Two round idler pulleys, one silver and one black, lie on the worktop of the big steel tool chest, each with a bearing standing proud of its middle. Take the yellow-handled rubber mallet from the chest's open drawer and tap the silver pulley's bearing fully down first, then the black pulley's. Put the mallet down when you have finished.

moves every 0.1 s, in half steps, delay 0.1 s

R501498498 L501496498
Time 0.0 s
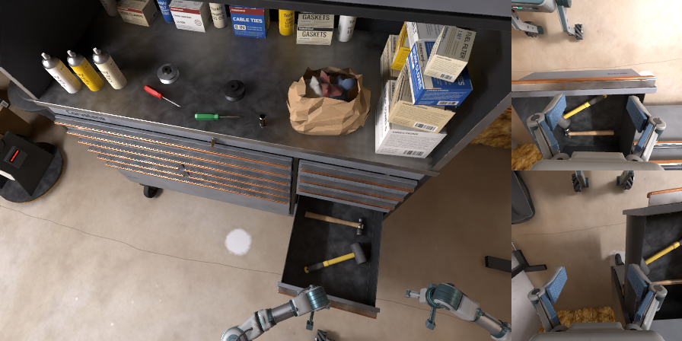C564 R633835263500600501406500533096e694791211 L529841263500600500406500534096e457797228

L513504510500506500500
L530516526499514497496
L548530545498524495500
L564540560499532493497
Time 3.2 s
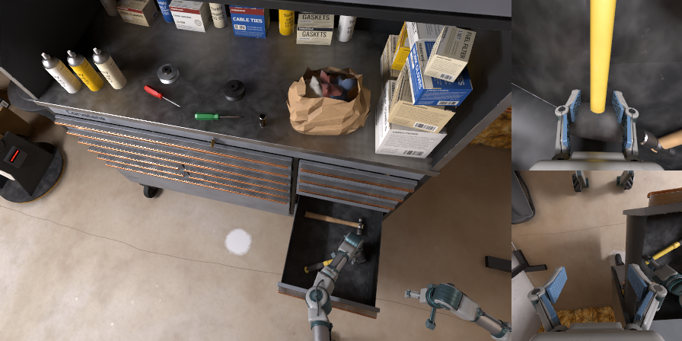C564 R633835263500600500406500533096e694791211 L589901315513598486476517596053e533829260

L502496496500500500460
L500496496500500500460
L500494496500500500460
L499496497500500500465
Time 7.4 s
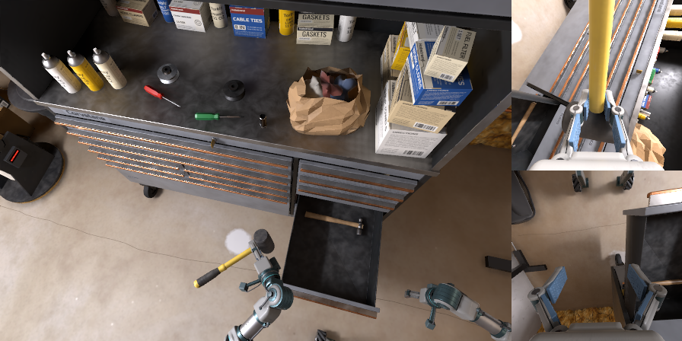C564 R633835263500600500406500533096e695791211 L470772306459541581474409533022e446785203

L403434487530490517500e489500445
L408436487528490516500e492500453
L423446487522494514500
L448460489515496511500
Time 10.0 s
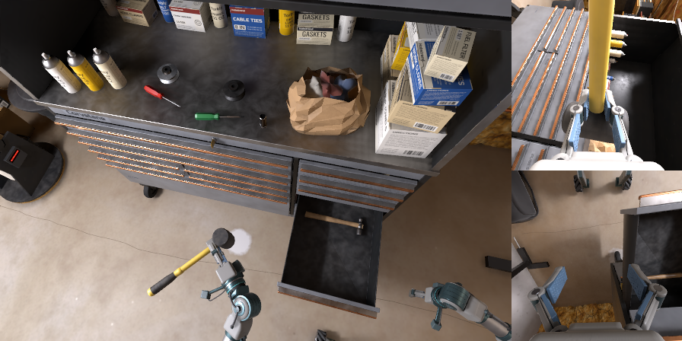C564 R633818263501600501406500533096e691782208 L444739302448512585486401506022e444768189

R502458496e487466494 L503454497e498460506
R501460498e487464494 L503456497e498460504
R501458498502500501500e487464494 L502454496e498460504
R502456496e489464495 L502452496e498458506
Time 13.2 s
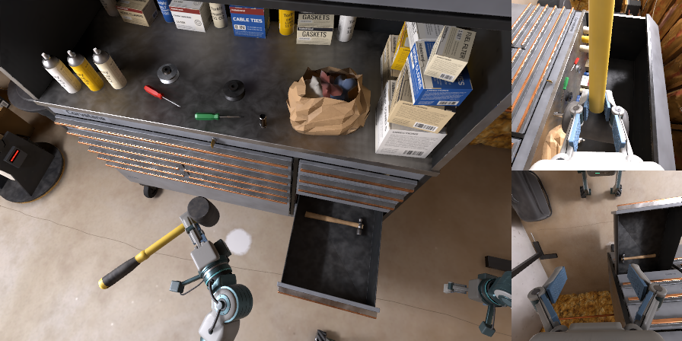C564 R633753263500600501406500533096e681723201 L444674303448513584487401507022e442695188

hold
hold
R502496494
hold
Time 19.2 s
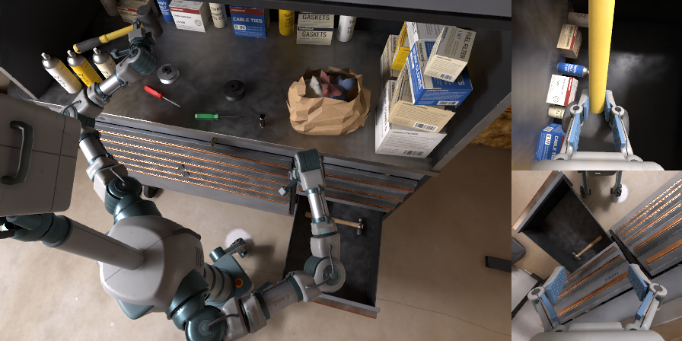C564 R520753354500600500438500579096e527723275 L380681487469514594488401510022e330703403

L488526486500464500500
L488552486500474500500
L490576487500488500500
L490574487
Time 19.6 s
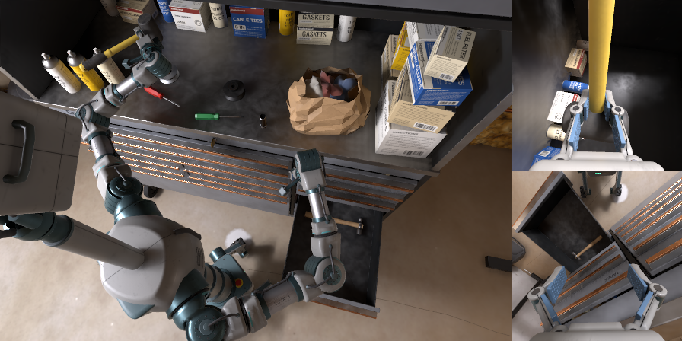C564 R520753354500600500438500579096e528723275 L378693485452514586486401508022e333707405

L493554491
L497528492
hold
hold
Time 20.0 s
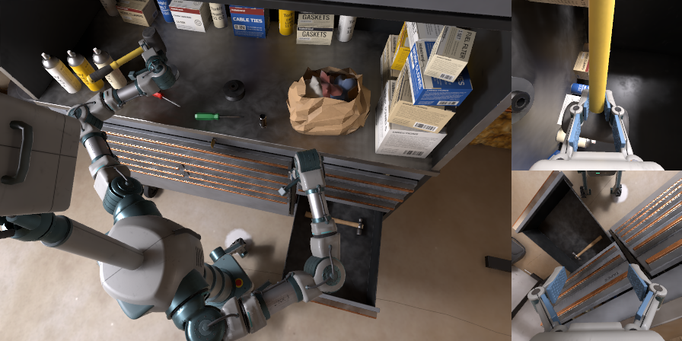C564 R520753354500600500438500579096e528723275 L377702485452515586486401509022e331705404

L500492496
L500488496504500502500
L498468499521498511500
L498474499532498518500
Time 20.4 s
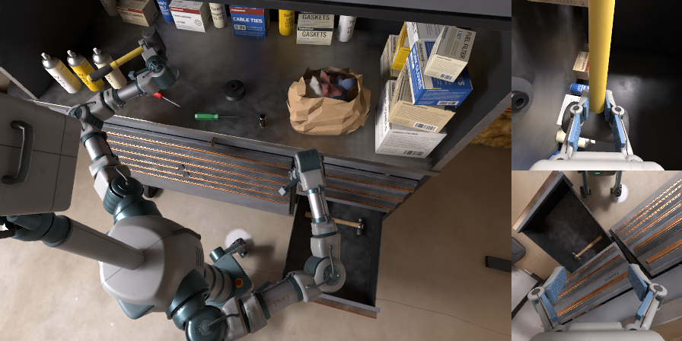C564 R520753354500600501438500579096e528723275 L377698485450504587490400499022e331706404

L506606496498500499500
L513730490462500477500
L507668488
L499526493491500496500
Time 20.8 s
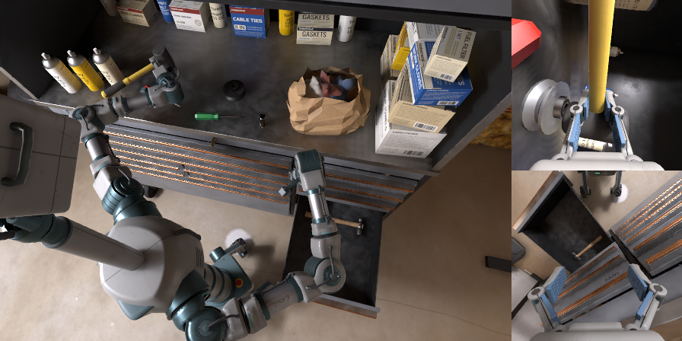C564 R520753353500600501438500579096e527723276 L377725484450516585481402508023e331708404

L505498498493502506500
L501472503499500508500
L496376505519500517500
L488312502534500523500
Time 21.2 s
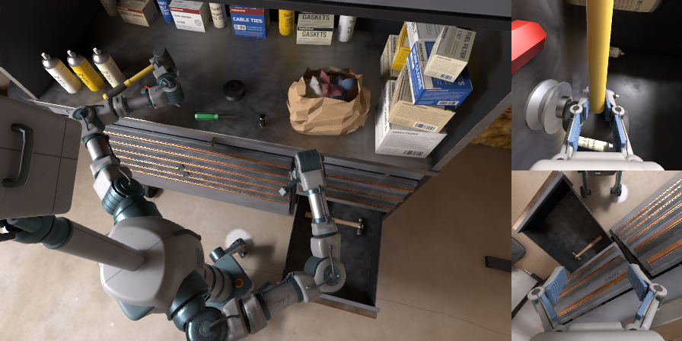C564 R520754354500600500438500579096e527723276 L378716486450510586488401504022e331707404

L496478489502500501500
R500496489 L509678484468500478500
L509660489472500484500
L502526496493500497500
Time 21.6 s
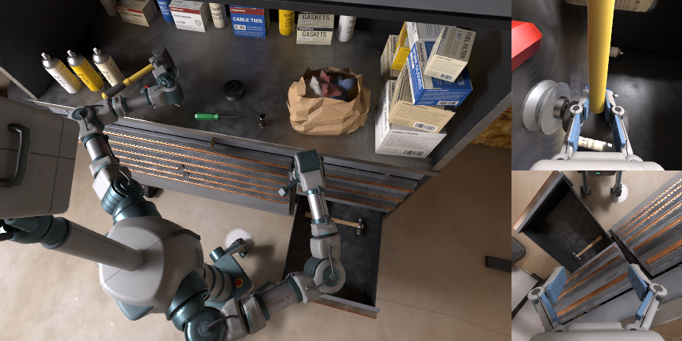C564 R520753353500600501438500579096e528723275 L377725484451516585481402508023e331708404

L505498498493502506500
L501472503499500508500
L496378505520500515500
L491314501534500521500
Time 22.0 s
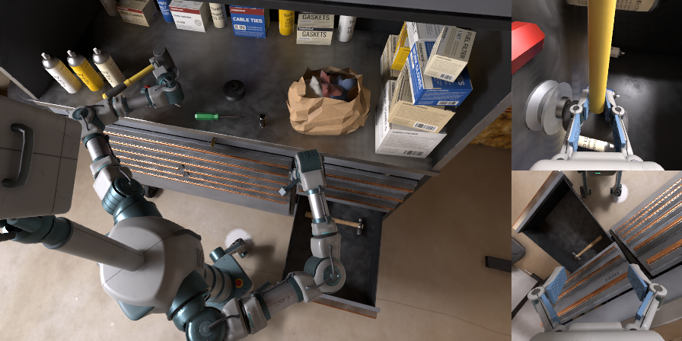C564 R520754354500600500438500579096e527723276 L377710486450506586490401501022e331707404

L498476490504500500500
L509680484468500478500
L509662489472500484500
L501530494491500496500
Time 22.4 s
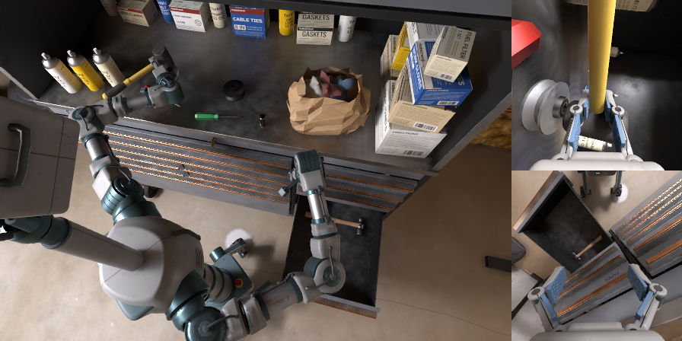C564 R520753353500600501438500579096e528723275 L377726484451517585481402508023e331708404

L505498498494502504500
L501472503499500508500
L496376505519500517500
L488312502534500521500
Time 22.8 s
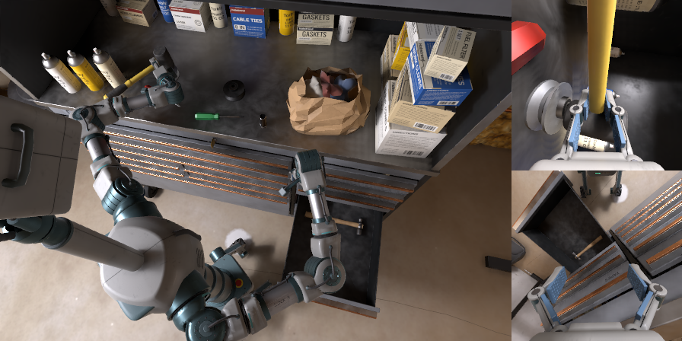C564 R520754354500600500438500579096e527723276 L378716486450510586488401505022e331707404

L498478490504500500500
L509680484468500478500
L509666489472500484500
L502530494493500497500
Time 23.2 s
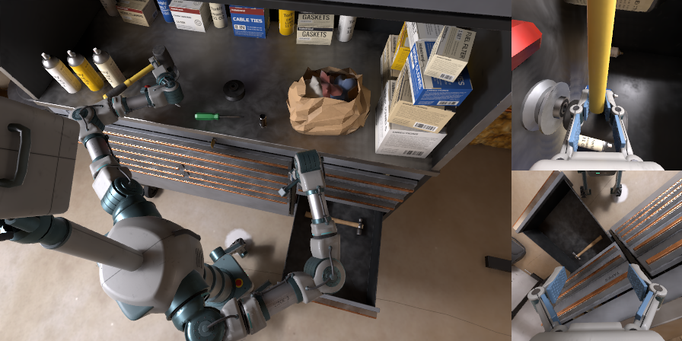C564 R520753353500600501438500579096e528723275 L377726484450517585481402508023e331708404

L506500496493502506500
L502472501499502508500
L496378505519502517500
L488314502534500521500
